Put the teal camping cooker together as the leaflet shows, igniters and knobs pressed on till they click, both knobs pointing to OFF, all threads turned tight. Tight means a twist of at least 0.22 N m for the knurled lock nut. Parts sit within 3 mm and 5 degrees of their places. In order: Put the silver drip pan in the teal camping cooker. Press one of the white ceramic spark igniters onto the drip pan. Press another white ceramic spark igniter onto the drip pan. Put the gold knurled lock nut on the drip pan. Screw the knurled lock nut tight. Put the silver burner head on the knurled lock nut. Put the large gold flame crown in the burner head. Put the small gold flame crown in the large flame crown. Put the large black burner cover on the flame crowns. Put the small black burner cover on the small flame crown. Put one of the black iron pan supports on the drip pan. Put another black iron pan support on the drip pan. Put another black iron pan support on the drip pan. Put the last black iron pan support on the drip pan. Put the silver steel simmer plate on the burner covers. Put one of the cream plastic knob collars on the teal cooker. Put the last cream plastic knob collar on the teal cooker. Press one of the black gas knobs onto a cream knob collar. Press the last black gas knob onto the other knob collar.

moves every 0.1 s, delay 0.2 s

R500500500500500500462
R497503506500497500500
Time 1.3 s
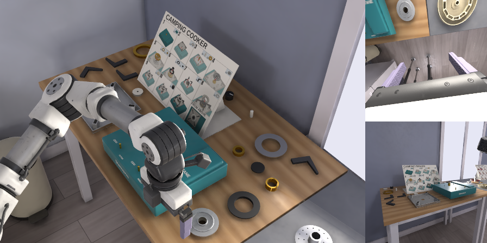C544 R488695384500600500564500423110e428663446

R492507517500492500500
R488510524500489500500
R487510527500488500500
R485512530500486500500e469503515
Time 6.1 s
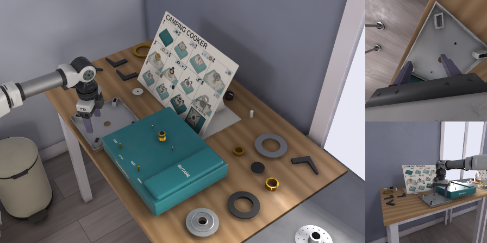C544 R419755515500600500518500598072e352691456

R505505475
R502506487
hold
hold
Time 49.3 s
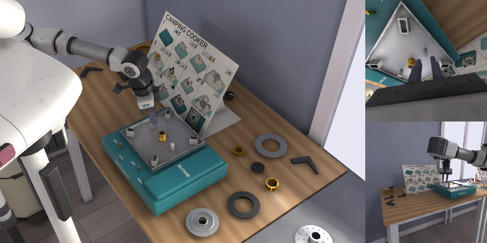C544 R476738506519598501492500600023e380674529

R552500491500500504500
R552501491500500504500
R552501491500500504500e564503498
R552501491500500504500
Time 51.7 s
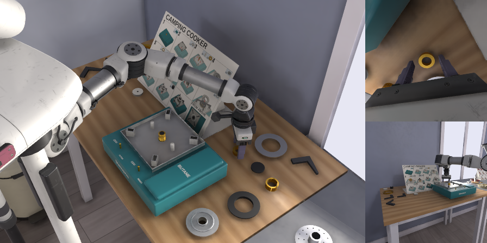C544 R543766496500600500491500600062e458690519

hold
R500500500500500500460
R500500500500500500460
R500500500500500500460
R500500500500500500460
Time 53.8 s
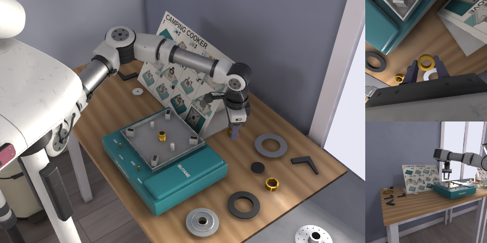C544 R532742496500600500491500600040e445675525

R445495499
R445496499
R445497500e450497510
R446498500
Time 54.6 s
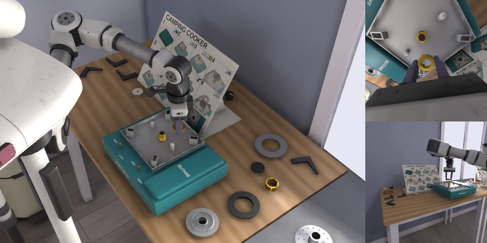C544 R490738494500600500492500600040e409670532

R488507500
hold
hold
hold
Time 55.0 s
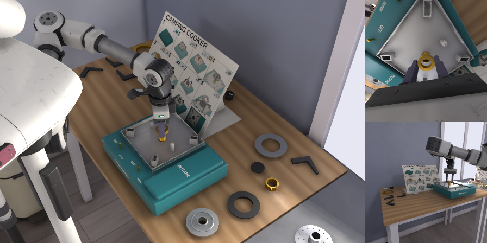C544 R479741494500600500492500600040e398670532

R501502500499500500500
R501505500
R500508500
R500509500
R500510500
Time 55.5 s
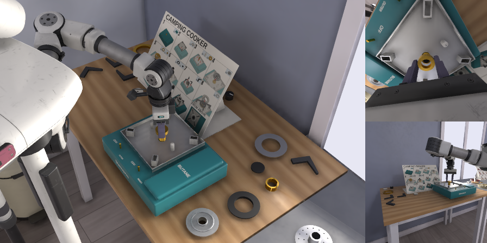C544 R479742494499600499491501600040e399671532

R500510500
R500510500
R500509500
R500506499
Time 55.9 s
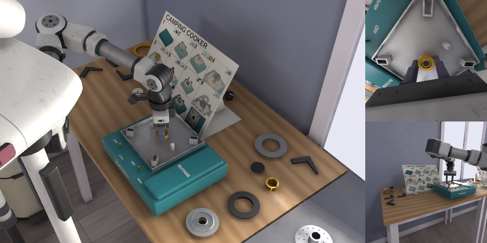C544 R479746494499600499491501600040e399673532

hold
hold
R500501500500522499500
R500501500500543499500
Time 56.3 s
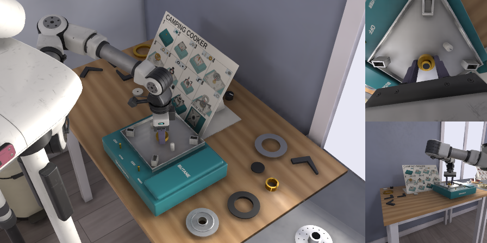C544 R479748494499600499491501600040e400674533

R500501500500553500500
R500501499500554500500e500511502
R500501499500555500500
R500501499500555500500
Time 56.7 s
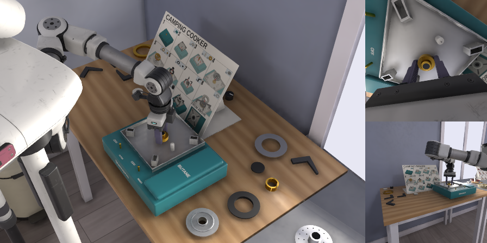C544 R479748494500600500547500588040e399677533

R500500499500555500500
R500500498500555500500
R499500498500555500500
R499500498500554500500e498510502
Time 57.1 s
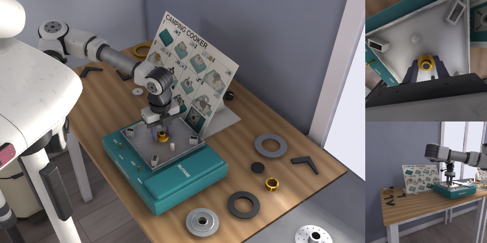C544 R479748494500600500592500539040e399679534

R499500498500554500500
R499500498499555500500
R498500498499555500500
R498500498499555500500
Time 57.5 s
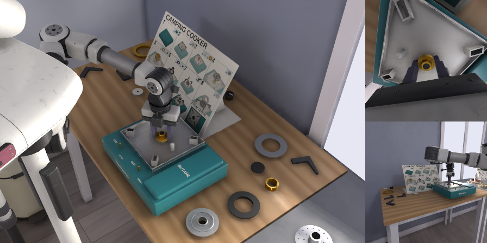C544 R480748494500600500593500464040e399682534

R498500498499555500500
R498500499499555500500
R498500499499554500500
R498500499500551500500e497508501
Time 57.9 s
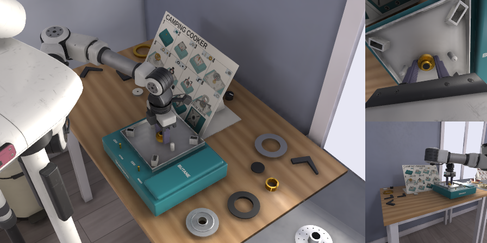C544 R480748494500600500532500405040e399685534

R497500499500533500500
hold
R497500500500503501500
hold
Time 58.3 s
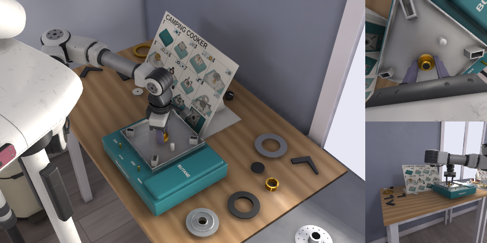C544 R480748494500600500477500403040e399687534

hold
R498500500500500501512
hold
hold
hold
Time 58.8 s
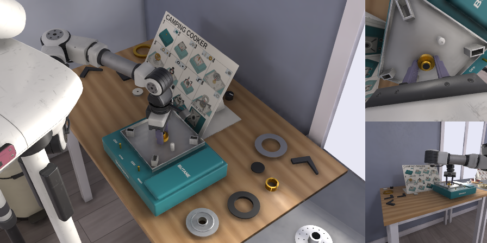C544 R480748494501600500474500403040e399687534

hold
hold
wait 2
R499500500500496500500
R499500500500477500500
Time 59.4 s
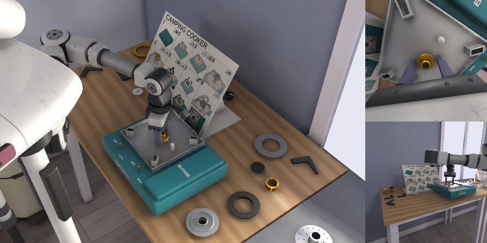C544 R479748494500600500474500403052e399687534

R500500500500456500500
R500500500500445500500
R500500500500443500500
R500500500499443500500
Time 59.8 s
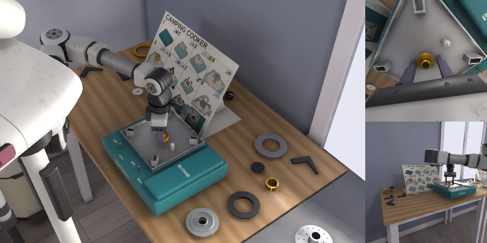C544 R479748494500600500505500400052e399686534

R500500500499443500500
R500500500500443500500
R500500500500443500500
R500500500500443500500
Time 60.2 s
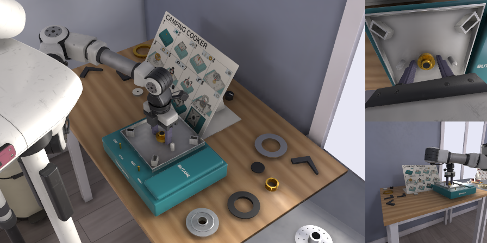C544 R479748494500600499583499444052e399682534

R500500500500443501500
R500500500500443500500e502496499
R500500500500443500500
R500500500500443500500
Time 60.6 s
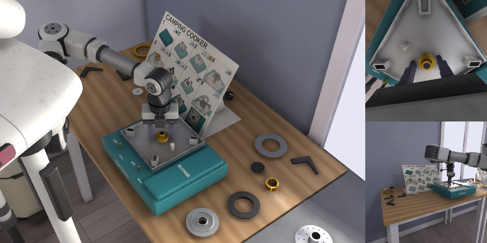C544 R479748494500600499599500512052e399680534

R500500500500443500500
R500500500500442500500
R500500500500442500500
R500500500500443500500
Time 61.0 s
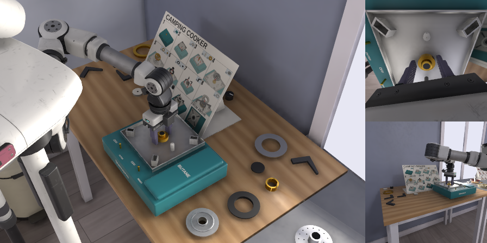C544 R479748494500600500550500587052e399677533

R500500500500443500500
R500500500500443500500
R500500500500443500500
R500500500500443500500
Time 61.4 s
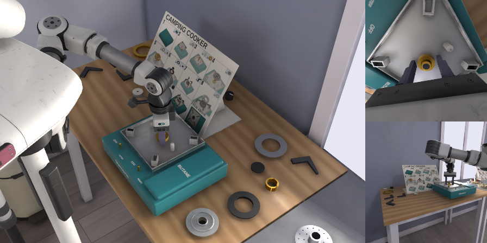C544 R479748494500600499480500598052e399674533

R500500500500443500500
R500500500500443500500
R500500500500443500500
R500500499500443500500
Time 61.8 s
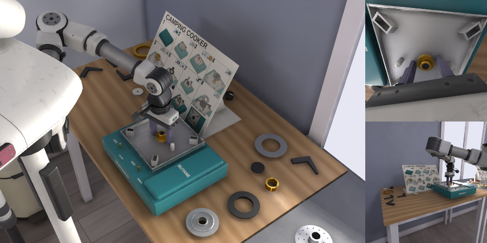C544 R479748494500600499410500543052e400668531

R500500499500443500500
R499500500500443501500
R500499500500446501500
R500499500500465500500
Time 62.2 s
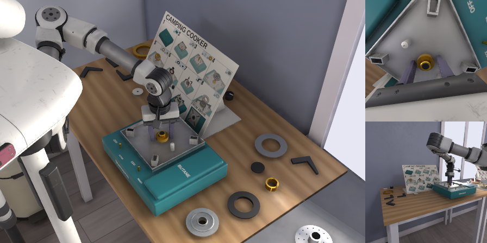C544 R479748494500600500404500473052e401664530

R500500500
hold
hold
R500500500500500500460
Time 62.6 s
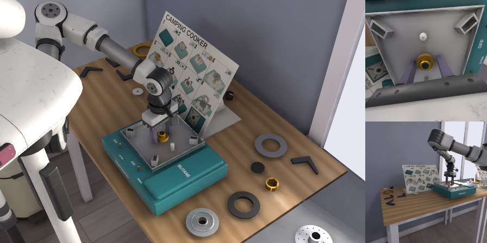C544 R479748494500600500429500429052e401660529

R500500500500500500460
R500500500500500500460
R500500500500500500460
R499500499500500500490
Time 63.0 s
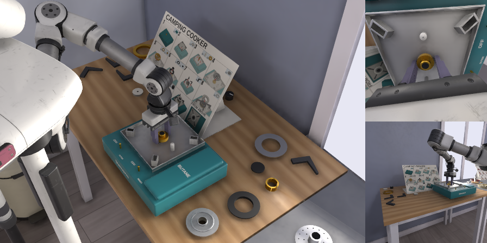C544 R479748494500600500429500429040e401661529

R499500499499500500490
R499500499499513500490
R499500499500534500500e497511504
R499500499500551500500
R499500499500557500500
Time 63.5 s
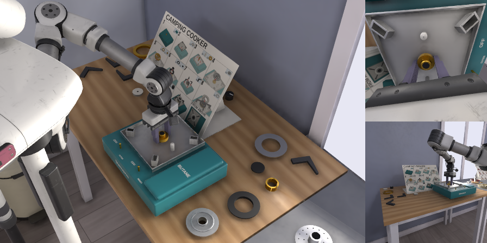C544 R479748494500600499425500433040e401661529

R499500499500558500500
R499500499500558500500
R498500499500558500500e497514504
R498500499500558500500
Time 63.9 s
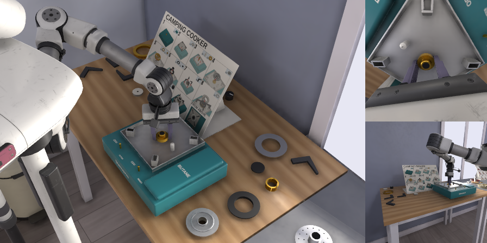C544 R480748494500600499401500513040e400667531

R498500499500558500500
R498500499500558500500
R498500499500559500500
R498500499500559500500
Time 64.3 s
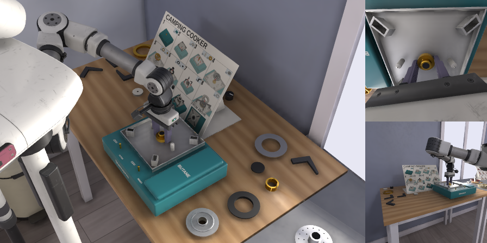C544 R480748494500600499434500575040e400671532

R498500499500558500500e497514503
R498499499500558500500
R498499500500558500500
R498499500500558500500
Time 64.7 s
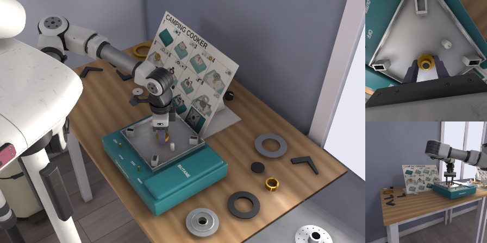C544 R480748494500600500511500599040e400675533

R498499500500558500500
R498499500500558500500
R498499500500558500500
R498499500500558500500
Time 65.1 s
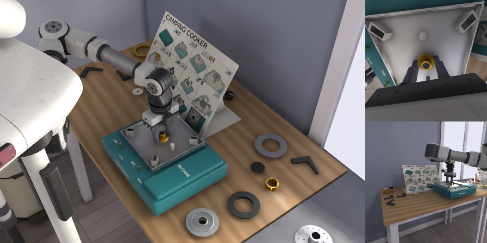C544 R480749494500600500586500551040e399679534

R498499500500558500500e498509501
R499499500500558500500
R499499500500558500500
R499499500500558500500
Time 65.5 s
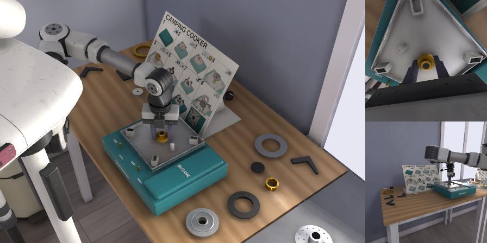C544 R479749494500600500596500472040e399683534

R499499500500558500500
R499499500500558500500
R499499500500558500500e498508501
R499499500500558500500
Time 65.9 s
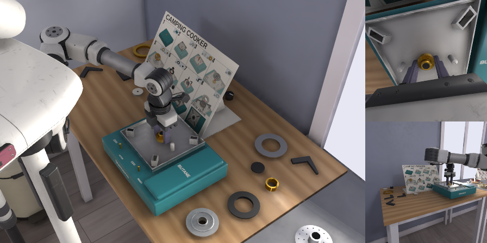C544 R479749494500600500545500411040e399684534

R499499500500546500500
R499499500500524500500
hold
hold
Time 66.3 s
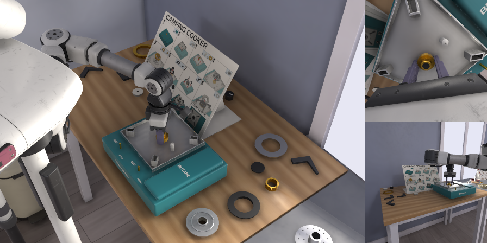C544 R479749494500600500476500403040e399687534

R499499499499500500512
hold
hold
hold
hold
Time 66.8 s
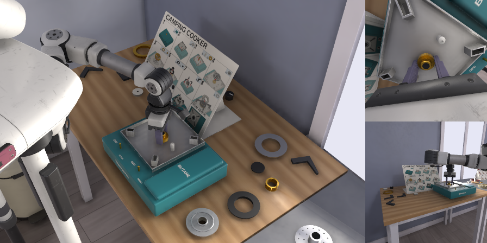C544 R479749494500600499474499403042e399687534

R501499500500500500500
R501500500500497500500
R500500500500478500500
R500500500500456500500
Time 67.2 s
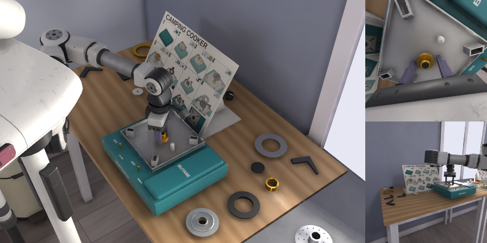C544 R479748494500600499476499403052e399687534

R500500500500445500500
R500500500500443500500
R500500500500443500500
R500500500500443501500
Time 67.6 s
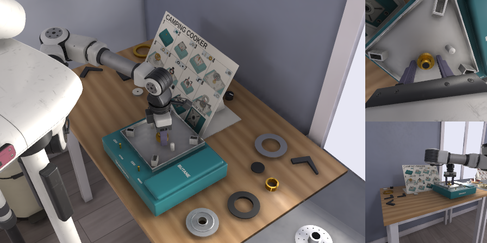C544 R479748494500600499544499410052e399684534

R500500500499443501500e500497500
R500500500500442500500
R500500500500442500500
R500500500500443500500
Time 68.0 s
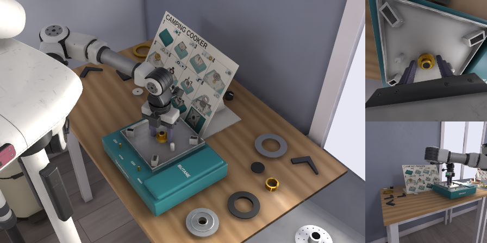C544 R479748494500600499596500472052e399682534

R500500500500443500500
R500500500500443500500
R500500500500443500500
R500500500500443500500
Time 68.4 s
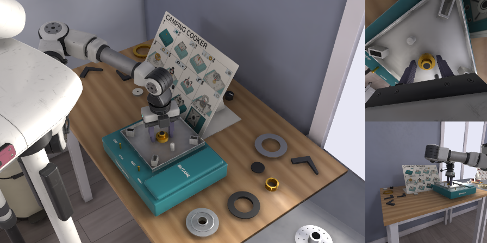C544 R479748494500600499591500542052e399680534

R500500500500443500500
R500500500500443500500
R500500500500443500500
R500499500500443500500
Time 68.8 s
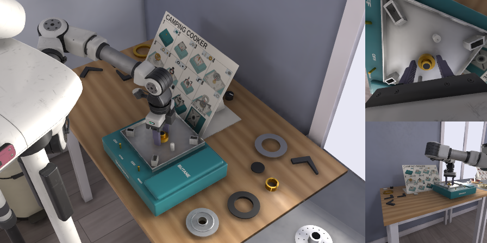C544 R479748494500600499521501598052e399676533

R500499500500443500500
R500500500500443500500e500494499
R500500500500443500500
R500500500500443500500
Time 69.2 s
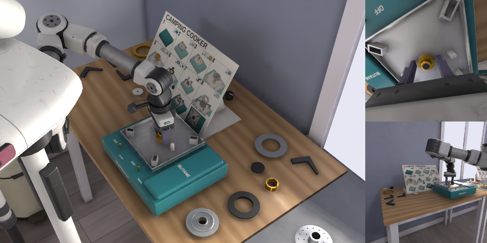C544 R479748494500600500443500582052e400672532

R500500500500443500500
R500500500500443500500
R500500500499442500500
R500500500500442500500
